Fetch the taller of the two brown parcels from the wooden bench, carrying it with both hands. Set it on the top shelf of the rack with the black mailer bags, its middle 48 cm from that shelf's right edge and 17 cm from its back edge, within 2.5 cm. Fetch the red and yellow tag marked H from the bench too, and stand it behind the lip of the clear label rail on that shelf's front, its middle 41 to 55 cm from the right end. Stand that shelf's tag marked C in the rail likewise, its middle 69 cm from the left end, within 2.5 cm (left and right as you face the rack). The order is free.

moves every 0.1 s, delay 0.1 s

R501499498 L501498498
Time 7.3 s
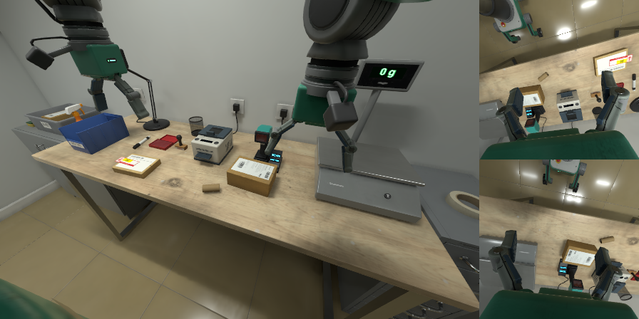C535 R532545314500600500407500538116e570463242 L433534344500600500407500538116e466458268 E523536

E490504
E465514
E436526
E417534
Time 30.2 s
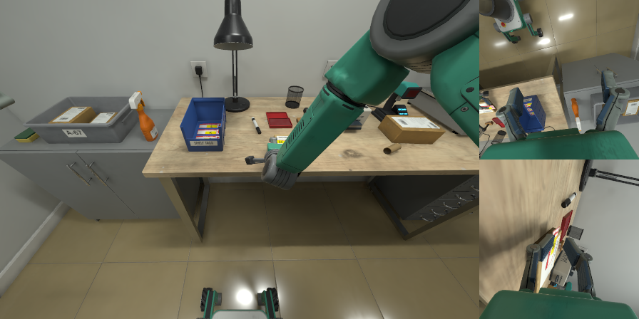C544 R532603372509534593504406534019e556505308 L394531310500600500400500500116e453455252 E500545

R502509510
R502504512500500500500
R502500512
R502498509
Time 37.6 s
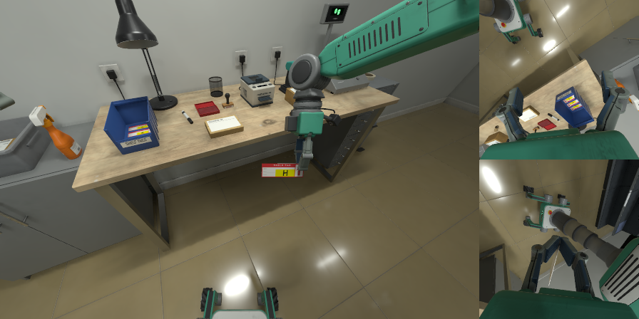C544 R542579323500585447501447415001e592488299 L394531310500600500400500500116e452455253 E500545

B461497426
B465497432
B469497440
B474497449
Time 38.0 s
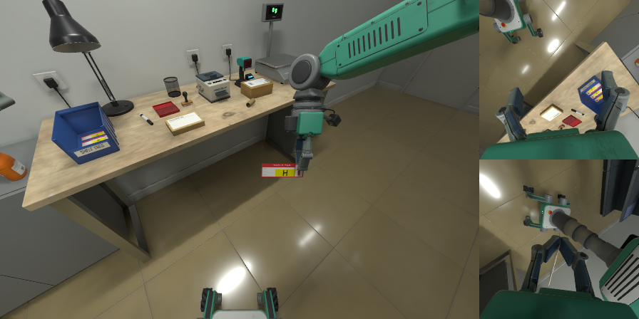C544 R542579323500585447501447415001e591488300 L394531310500600500400500499116e452455253 E500545

B480497459
B485498471
B491499483
B496499492
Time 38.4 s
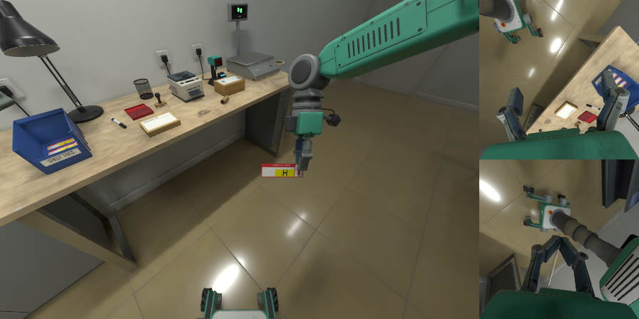C544 R542579324500585447501447415001e591488300 L394531310500600500400500499116e452455253 E500545

B498497491
R499499500 B495492481
B490487469
B486482458
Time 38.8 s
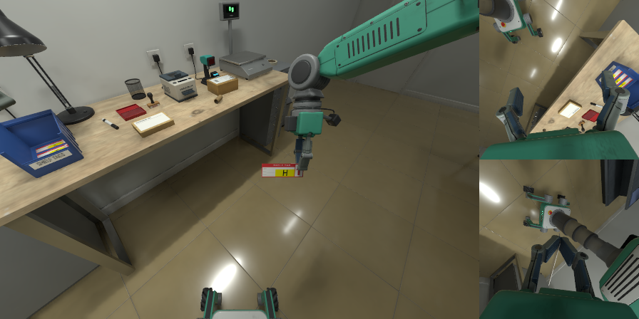C544 R542579323501585447501447415001e593488299 L394532310501600500400501500116e454455252 E500545

B483479447
B480476438
B477474431
B475471425
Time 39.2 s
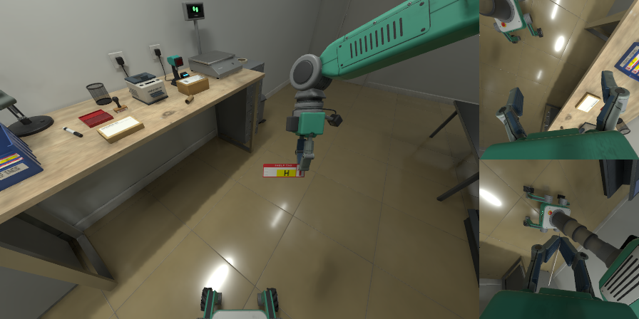C544 R543579323500585447501447415001e597488295 L395531310500600500400500500116e457455252 E500545

B474470421
B473470418
B472470418
B473470420
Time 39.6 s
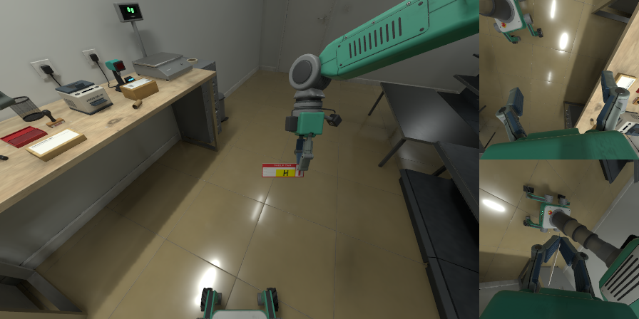C544 R542579323500585447501447415001e592488299 L394531310500600500400500500116e453455252 E500545

B475471424
B477473429
B479475437
B482479445
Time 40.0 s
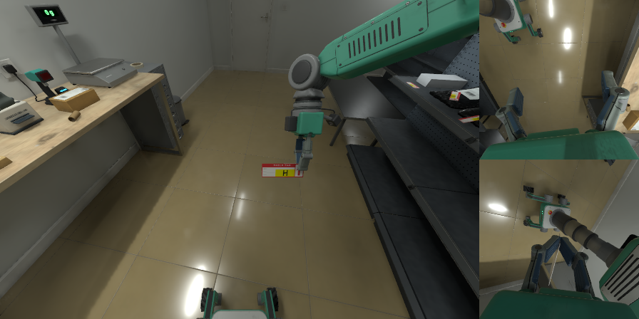C544 R542579323500585447501447415001e591488299 L394531310500600500400500499116e452455253 E500545

B486483455
B489487466
B493491478
B497496490
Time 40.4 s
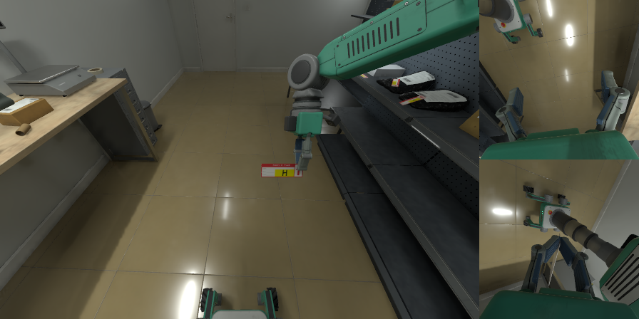C544 R541579323500585447501447415001e590488300 L393531310500600500400500499116e451455253 E500545

B500497493
B501493486
B502486474
B503480463
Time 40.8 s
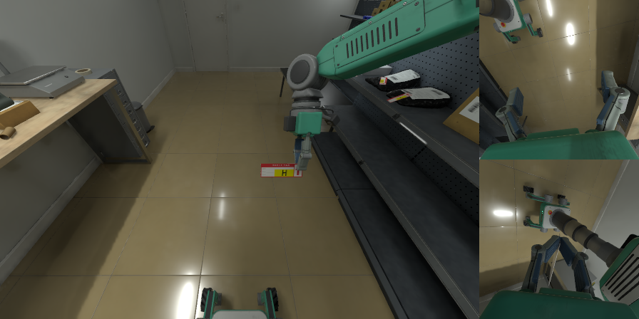C544 R542578323501585447501447415001e595488298 L394532310501600500400501499116e456455253 E500545

B503474452
B503470442
B503466434
B503464428
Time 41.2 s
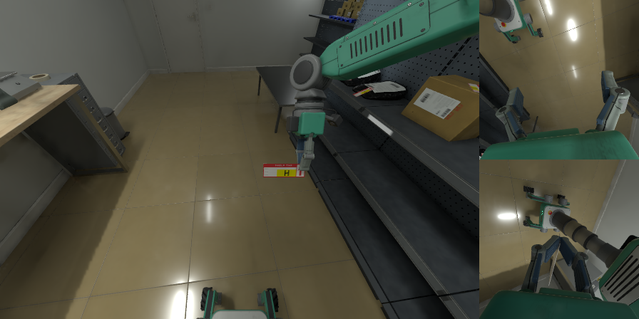C544 R543579323501585447501447415001e595488299 L395531310500600500400500500116e456455252 E500545

B503462423
B503461419
L499499498 B503459418
B503459419
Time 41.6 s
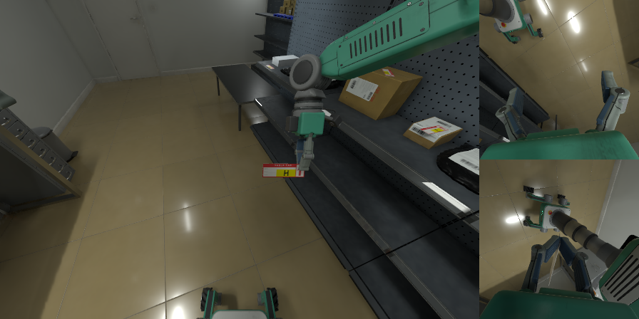C544 R543579323500585447501447415001e593488299 L395531310500600500400500500116e454455252 E500545

B503460421
B502462425
B502465431
B503469439
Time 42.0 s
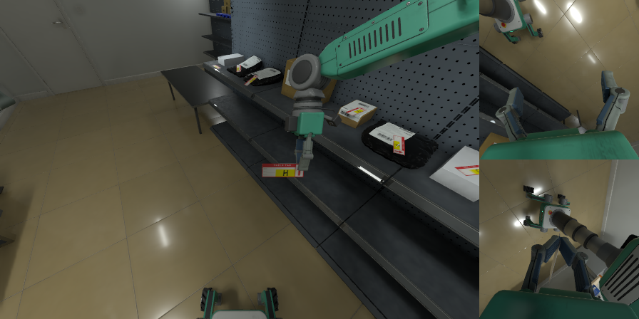C544 R542579323500585447501447415001e595488297 L394531310500600499400500500116e455455254 E500545

B503474448
B502479458
B501485469
B501491481
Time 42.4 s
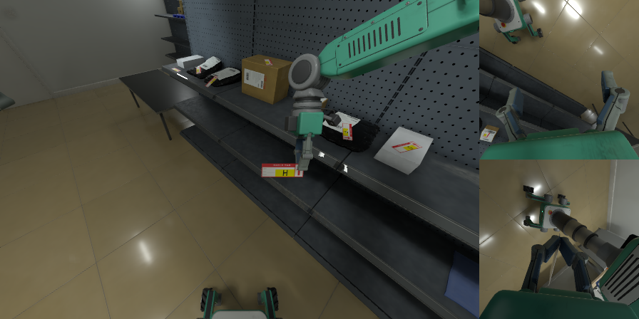C544 R541579323500585447501447415001e590488299 L394531310500600499400500500116e451455252 E500545

B501496491
B503497492
B507495484
B512491472
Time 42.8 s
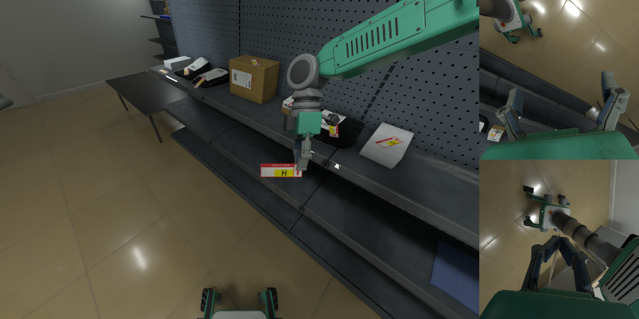C544 R541578323501585447501447415001e592488299 L393531310500600500400500499116e453455254 E500545

B517486460
B521482449
B524479440
B527477432
